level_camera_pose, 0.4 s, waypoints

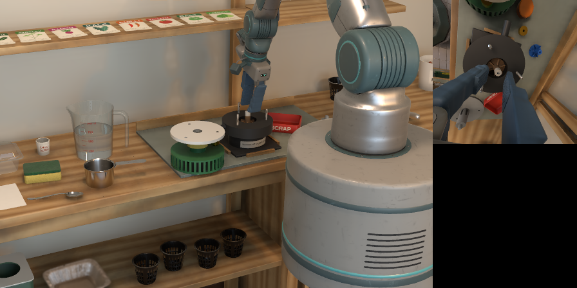R 100 729 1943, -10 97 21, -42 -23 87, 32. Base. Camera 867, 1 41 91, 100 -2 0
R525682736490597521458477587032 B500500500

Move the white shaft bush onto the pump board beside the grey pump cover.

R525683736490597521458477588032
